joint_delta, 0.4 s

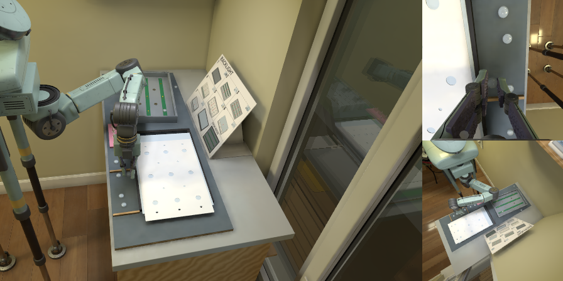R joints -29 104 69 129 -114 -96 -8, 486 -218 66, 0 -1 -100, -99 13 0, 13. Torso joints 618. Base. Camera 396 -1060 913, 32 71 -63, 94 -31 13

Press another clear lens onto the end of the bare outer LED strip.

R299481453556469474637493 B500500500
